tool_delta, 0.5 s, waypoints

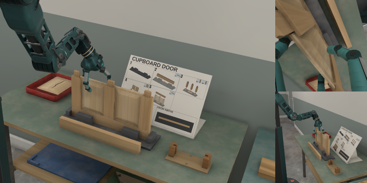R -149 709 1386, 3 100 1, -100 3 -8, 104, tips 0 -80 152, 21 12 152, -66 38 153. Base. Camera 905, 3 46 89, 100 -7 0

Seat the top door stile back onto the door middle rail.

R512498423499500502499t500500500i500500500m501500500 B500500500
